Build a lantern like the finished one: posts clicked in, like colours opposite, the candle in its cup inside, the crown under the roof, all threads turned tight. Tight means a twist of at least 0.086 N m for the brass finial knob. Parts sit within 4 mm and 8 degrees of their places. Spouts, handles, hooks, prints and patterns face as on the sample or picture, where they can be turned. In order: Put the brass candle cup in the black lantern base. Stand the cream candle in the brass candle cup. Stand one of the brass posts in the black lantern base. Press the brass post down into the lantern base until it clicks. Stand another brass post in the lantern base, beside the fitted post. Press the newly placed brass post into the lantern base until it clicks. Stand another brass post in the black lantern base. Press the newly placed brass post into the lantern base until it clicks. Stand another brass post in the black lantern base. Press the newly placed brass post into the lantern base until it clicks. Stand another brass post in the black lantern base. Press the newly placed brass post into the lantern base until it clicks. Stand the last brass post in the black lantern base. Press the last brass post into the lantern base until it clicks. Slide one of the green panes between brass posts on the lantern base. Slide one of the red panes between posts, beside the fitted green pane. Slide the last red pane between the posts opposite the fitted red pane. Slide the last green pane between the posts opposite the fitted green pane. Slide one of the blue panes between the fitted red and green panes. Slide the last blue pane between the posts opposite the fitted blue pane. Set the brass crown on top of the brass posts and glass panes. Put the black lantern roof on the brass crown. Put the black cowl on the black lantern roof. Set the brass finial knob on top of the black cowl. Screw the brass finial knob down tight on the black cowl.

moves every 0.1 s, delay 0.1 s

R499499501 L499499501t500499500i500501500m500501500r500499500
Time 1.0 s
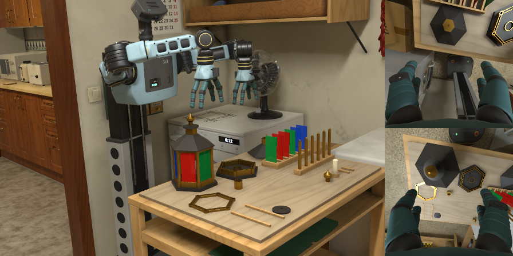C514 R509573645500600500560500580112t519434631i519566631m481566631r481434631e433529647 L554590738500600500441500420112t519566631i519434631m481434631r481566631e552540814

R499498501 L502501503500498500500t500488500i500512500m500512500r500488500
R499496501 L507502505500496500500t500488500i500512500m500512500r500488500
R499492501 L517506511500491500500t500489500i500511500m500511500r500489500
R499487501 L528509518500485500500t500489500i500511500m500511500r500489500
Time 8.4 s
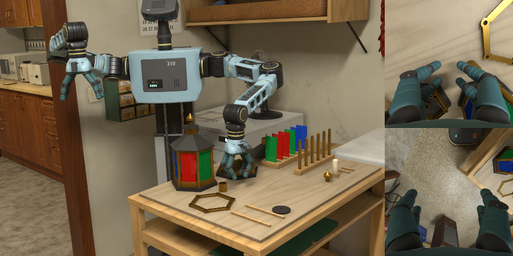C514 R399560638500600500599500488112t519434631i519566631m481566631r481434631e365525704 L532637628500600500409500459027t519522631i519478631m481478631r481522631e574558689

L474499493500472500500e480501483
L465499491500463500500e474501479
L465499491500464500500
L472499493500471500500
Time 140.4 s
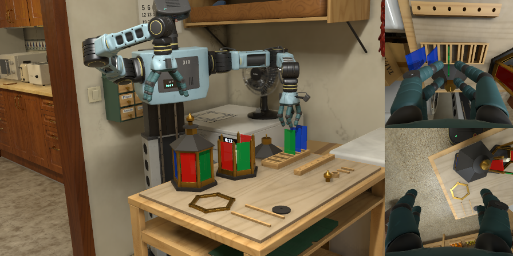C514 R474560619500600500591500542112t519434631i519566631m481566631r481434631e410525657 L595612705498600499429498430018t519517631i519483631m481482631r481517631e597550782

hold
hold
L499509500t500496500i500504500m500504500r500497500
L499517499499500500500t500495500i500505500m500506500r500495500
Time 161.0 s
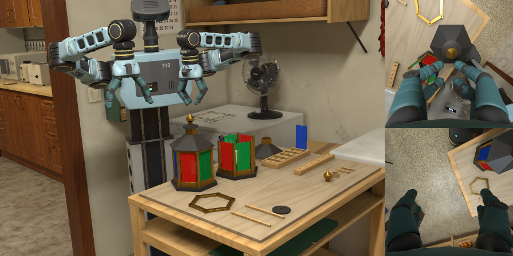C514 R442561597500600501594500535112t519434631i519566631m481566631r481434631e382525641 L493572648501600500404501528017t519517631i519483631m481483631r481517631e553529695

B512469489
B506483494
hold
hold
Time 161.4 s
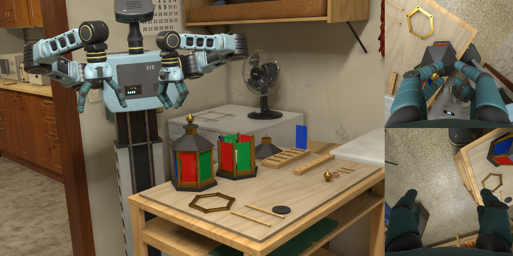C514 R425561587500600500595500532112t519434631i519566631m481566631r481434631e368525633 L478572636501600500405501531017t519517631i519483631m481483631r481517631e540529682

hold
hold
hold
hold
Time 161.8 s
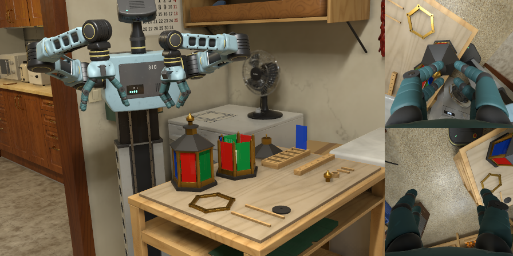C514 R428560589500600500595500532112t519434631i519566631m481566631r481434631e368525633 L480572638501600500405501531017t519517631i519483631m481483631r481517631e540529682

hold
hold
hold
hold
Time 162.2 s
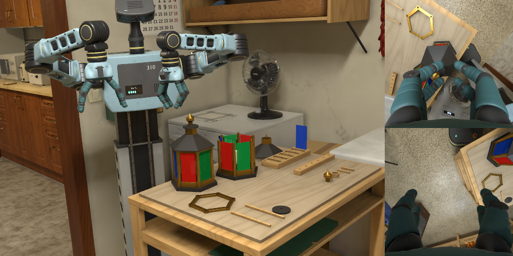C514 R427560588500600500595500532112t519434631i519566631m481566631r481434631e368525633 L479572637501600500405501531017t519517631i519483631m481483631r481517631e540529682

hold
hold
L503492503500499500500
L509486507500498500500
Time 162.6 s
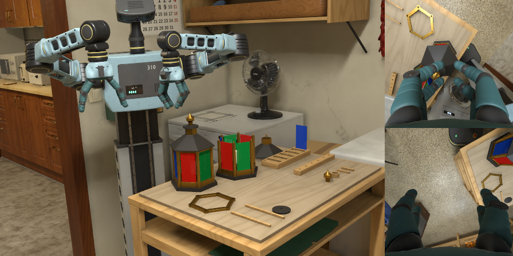C514 R427560588500600500595500532112t519434631i519566631m481566631r481434631e368525633 L479572637501600500405501531017t519517631i519483631m481483631r481517631e540529682

L527491517500494500500
L546501528500490500500
L562512537500486501500
L570518542500484501500
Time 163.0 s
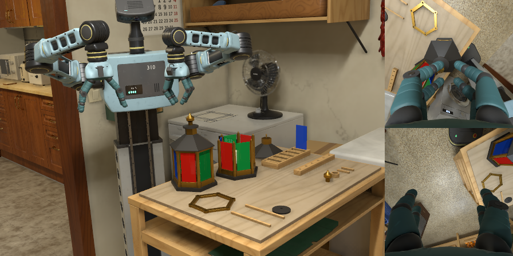C514 R426560588500600500595500532112t519434631i519566631m481566631r481434631e368525633 L486569641501600500403501526017t519517631i519483631m481483631r481517631e546529687

L573521545500483500500
L573522545501483500500e541523576
L573522545501482500500
L572522545501482500500
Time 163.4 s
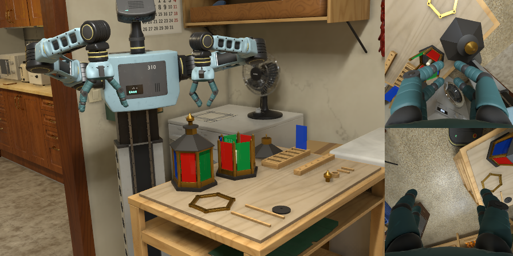C514 R427560588500600500595500532112t519434631i519566631m481566631r481434631e368525633 L512577658499600499400500505017t519517631i519483631m481483631r481517631e564538717

L573522545501483500500
L573523545501483499500
L573522545501483499500
L573522546501482499500
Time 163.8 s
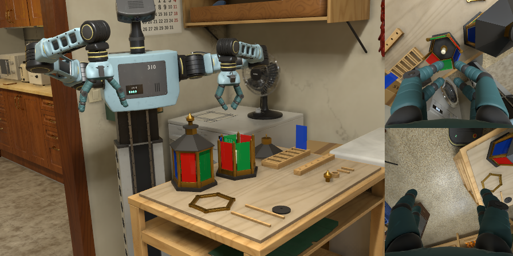C514 R427560588500600500595500532112t519434631i519566631m481566631r481434631e368525633 L536584672499600499401498485017t519517631i519483631m481483631r481517631e566547745

L573522546501482499500e481518564
L573522545501483499500e479518556
L573522545501483499500
L573522545500483500500
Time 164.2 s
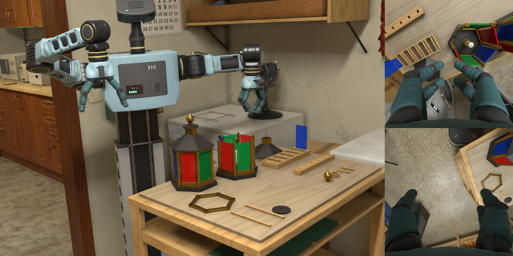C514 R427560589500600500595500532112t519434631i519566631m481566631r481434631e368525633 L560591688498600499406498466017t519517631i519483631m481483631r481517631e559553765

L573522545500483500500
L573522546500483499500e487506519
L573522546501482499500
L573522545501482499500
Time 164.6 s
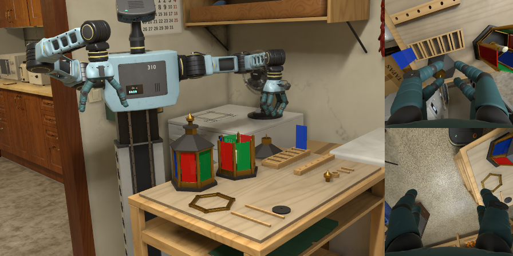C514 R427560589500600500595500532112t519434631i519566631m481566631r481434631e368525633 L584599703497600498415497448017t519517631i519483631m481483631r481517631e554555773

L570523543501483499500
L563523539500485498500e504499495
L545524529500489498500e504503494
L526523518e503502496
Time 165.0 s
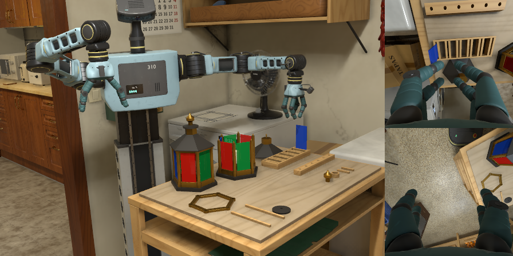C514 R427560588500600500595500532112t519434631i519566631m481566631r481434631e368525633 L606607717497600498426496433017t519517631i519483631m481483631r481517631e554555772

L511516509e502501497
hold
hold
hold
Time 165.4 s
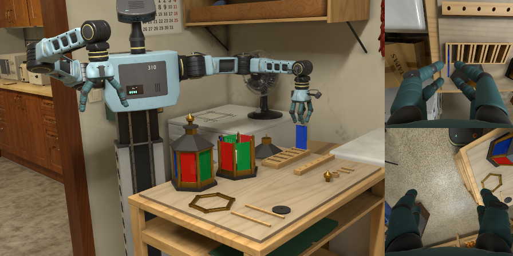C514 R427560588500600500595500532112t519434631i519566631m481566631r481434631e368525633 L611612720498600498428497430017t519517631i519483631m481483631r481517631e554555772

hold
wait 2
L498499500
L497499500
hold
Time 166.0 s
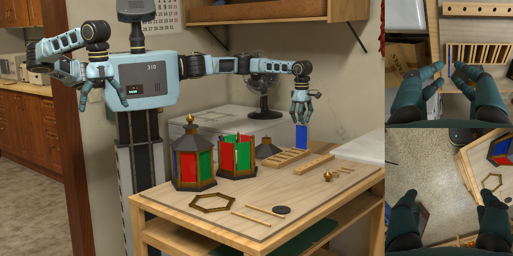C514 R427560589500600500595500532112t519434631i519566631m481566631r481434631e368525633 L611612720498600498428497430017t519517631i519483631m481483631r481517631e554555772

L498499500
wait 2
L500508500t500495500i500504501m500504501r500494500
L500517499
L500521500t500495500r500494500
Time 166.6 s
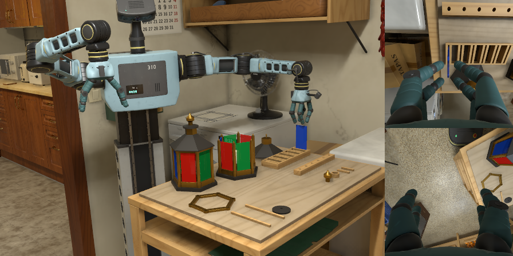C514 R427560589500600500595500532112t519434631i519566631m481566631r481434631e368525633 L611614720498600498428497430013t519515631i519485631m481484631r481515632e555555772

L500518500t500495500i500505500m500505500r500494500
L499512501t500495500i500506500m500506500r500494500
Lt500495500i500506500m500506500r500494500
L498502500t500495500i500506500m500506500r500495500
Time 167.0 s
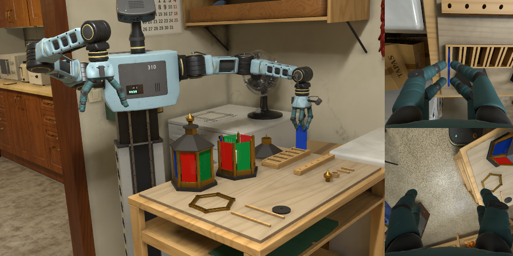C514 R427560588500600500595500532112t519434631i519566631m481566631r481434631e368525633 L611620719498600498428498430002t519509631i519490632m481490631r481508632e555555771

Lt500497499i500505498m500505498r500495498
L499501501t500493496i500512494m500512494r500487494
Lt500488493i500519489m500519489r500481489
Li500519489m500519489r500480488
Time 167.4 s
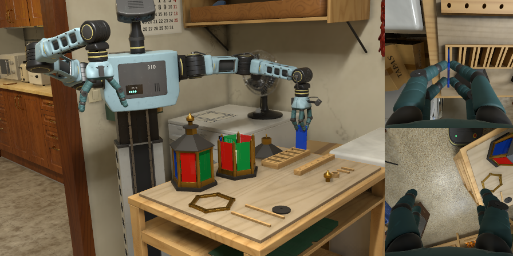C514 R427560588500600500595500532112t519434631i519566631m481566631r481434631e368525633 L611620719498600498428498430000t519507631i519492631m481492631r481507632e555555771

L499499501r500481489
L499492500m500518490
L499482500
L498463500e499499502
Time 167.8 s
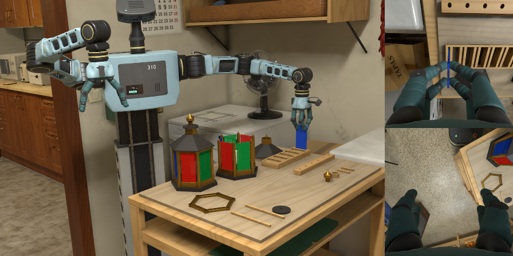C514 R427560589500600500595500532112t519434631i519566631m481566631r481434631e368525633 L611619719498600498428497430000t519507630i519492631m481492631r481506631e555554771

L495448498500501500500
L481450485500508500500
L464462470501516500500e503499495
L450481456501524500500e505499492
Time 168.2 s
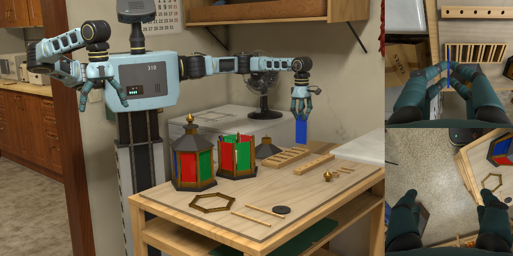C514 R427560589500600500595500532112t519434631i519566631m481566631r481434631e368525633 L610606718499600498427497432000t519507630i519492631m481492631r481506631e555554772

L442493449501528500500e507501488
L439501446500529500500
L437504445500530500500
L437505445500530500500
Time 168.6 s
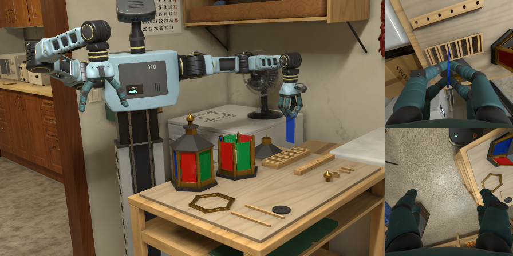C514 R427560588500600500595500532112t519434631i519566631m481566631r481434631e368525633 L591602699499600500409499459000t519507630i519492631m481492631r481506631e558553767

L436505446500530500500
L436505445499530500500
L437505446499530500500
L440507449499528500500
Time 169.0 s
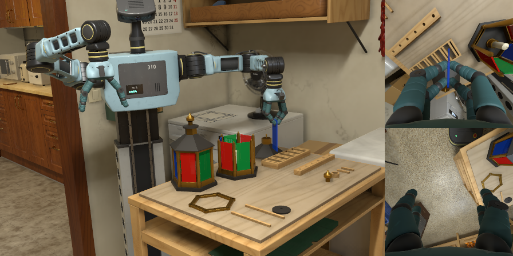C514 R427560588500600500595500532112t519434631i519566631m481566631r481434631e368525633 L574603683500600501401500488000t519507630i519492631m481492631r481506631e562551758

L447510455499525500500
L461515468499518501500
L477517482499511501500
L489513493
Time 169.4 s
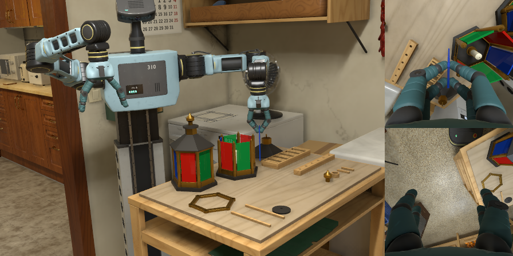C514 R427560588500600500595500532112t519434631i519566631m481566631r481434631e368525633 L556608666501600500402500519000t519507630i519492631m481492631r481506631e567549741

L496507499
hold
hold
hold
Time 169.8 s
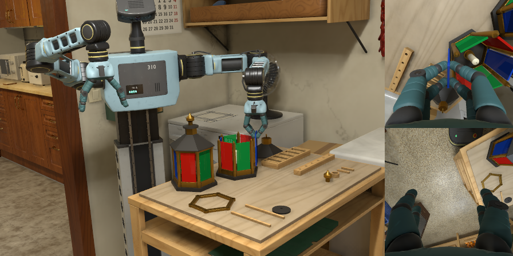C514 R427560589500600500595500532112t519434631i519566631m481566631r481434631e368525633 L554610665500600500402500521000t519507630i519492631m481492631r481506631e567550740

hold
L497499501
L494500502
L492500503
L492500503500500499500
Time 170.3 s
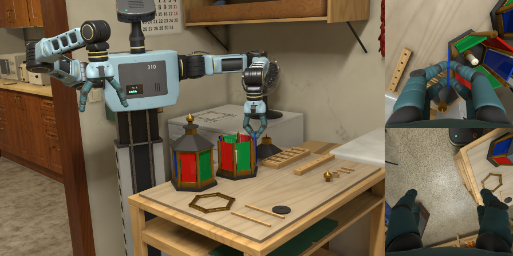C514 R427560588500600500595500532112t519434631i519566631m481566631r481434631e368525633 L553611665500600500402500521000t519507630i519492631m481492631r481506631e567550741

L492500503
L492500503
L493500502
L496501502
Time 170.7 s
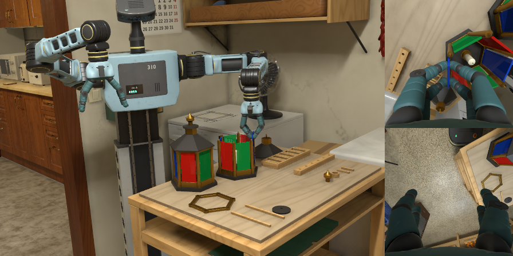C514 R427560588500600500595500532112t519434631i519566631m481566631r481434631e368525633 L551611666501600500402501521000t519507630i519492631m481492631r481506631e567550740

L498502501
L499504501
L499505501
L499506501
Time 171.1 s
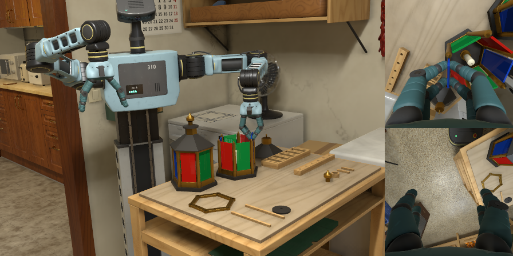C514 R427560588500600500595500532112t519434631i519566631m481566631r481434631e368525633 L550612666501600500402501521000t519507630i519492631m481492631r481506631e567550740

L499507501
L499507501
L499507501
L499506501
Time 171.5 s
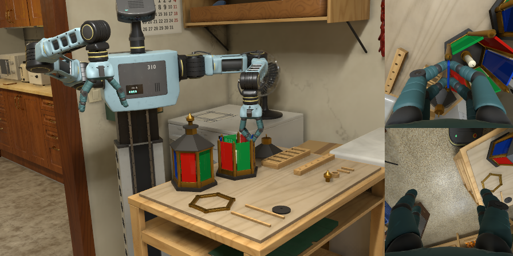C514 R427560588500600500595500532112t519434631i519566631m481566631r481434631e368525633 L550615666501600500402501521000t519507630i519492631m481492631r481506631e567550740

L499506501
L499505501
L499504501
hold
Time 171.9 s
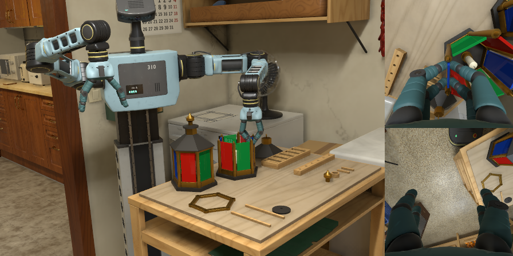C514 R427560588500600500595500532112t519434631i519566631m481566631r481434631e368525633 L550617666501600500402501521000t519507630i519492631m481492631r481506631e567551740

hold
Lt500490495i500518491m500518491r500482490
Lt500495498i500509496m500509496r500491496
L500499500t500501500i500499500m500499500r500501500
Lt500502500i500497500m500497500r500502500
Lt500504500i500496500m500496500r500504500
Lt500509500i500492500m500492500r500510500
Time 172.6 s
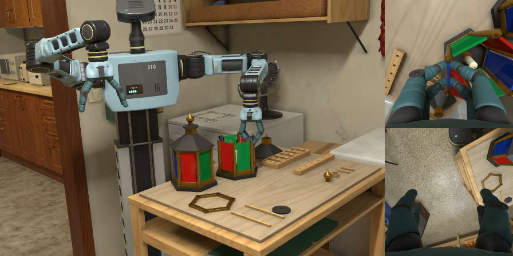C514 R427560588500600500595500532112t519434631i519566631m481566631r481434631e368525633 L550617666501600500402501521002t519508631i519490631m481490631r481508631e567551740

hold
Li500495500m500496500r500506500
Li500498500
hold
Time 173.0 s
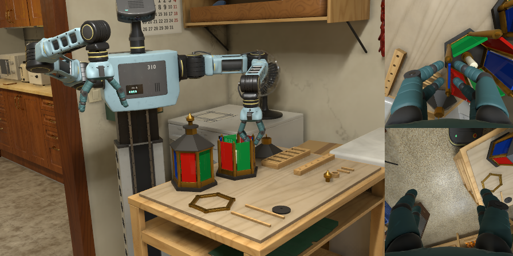C514 R427560588500600500595500532112t519434631i519566631m481566631r481434631e368525633 L551617665501600500402501521018t519517631i519483631m481483631r481517631e567551740

L499499501
L499492501
L499483501
L499481501
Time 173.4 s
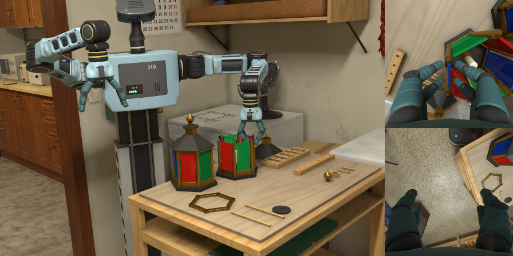C514 R427560588500600500595500532112t519434631i519566631m481566631r481434631e368525633 L550616665501600500402501521018t519517631i519483631m481483631r481517631e567550740

L499486501
hold
L499498501
hold
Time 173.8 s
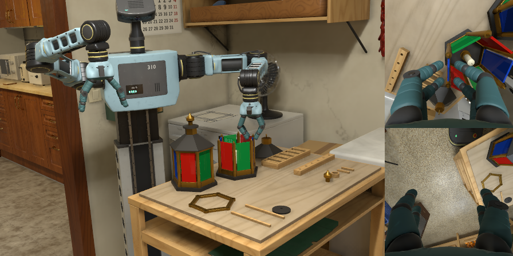C514 R427560588500600500595500532112t519434631i519566631m481566631r481434631e368525633 L550612666501600500402501521018t519517631i519483631m481483631r481517631e567550740

hold
L499492501t500507500i500493500m500492500r500508500
L497482499t500519500i500481500m500481500r500519500
L491468488t500525500i500475500m500474500r500526500
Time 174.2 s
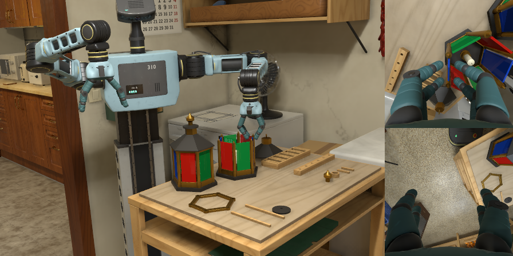C514 R427560588500600500595500532112t519434631i519566631m481566631r481434631e368525633 L550611666501600500402501521021t519519631i519481631m481482631r481518631e567550740

L482461475500501500500e500488468
L471470457500502500500r500512499e498484447
L462486444500503500500
L456501435500503500500
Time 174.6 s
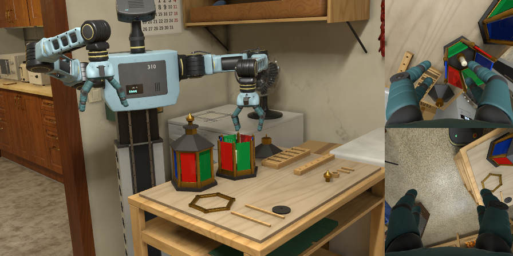C514 R427560589500600500595500532112t519434631i519566631m481566631r481434631e368525633 L546601659500600500402500522068t519543631i519458631m481458631r481542632e567547732

L453509432500503500500
L452512432500504500500i500499500
L452513432499504500500
L453513432498504500500
